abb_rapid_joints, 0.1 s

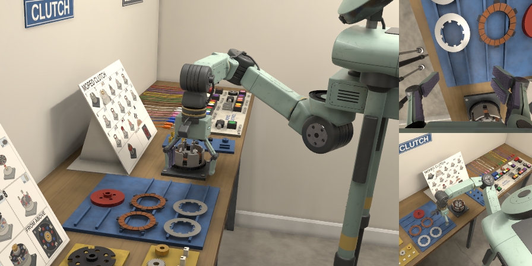R joints 20 109 -76 118 -66 93 3, 521 272 911, 0 -1 -100, 99 13 0, 105. Torso joints 580. Base. Camera -13 1371 1426, 40 -86 -32, -89 -44 6
MoveAbsJ [20.4,109.3,-76.0,118.0,-66.5,93.0,2.9], vmax, fine, tool0;
g_MoveTo 105.4;
Set_torso [580.3];
Set_base [0.0,0.0,0.0];

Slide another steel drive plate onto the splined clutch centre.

MoveAbsJ [13.0,109.1,-78.7,116.6,-67.9,91.0,3.3], vmax, fine, tool0;
Set_base [-0.2,-0.1,0.0];
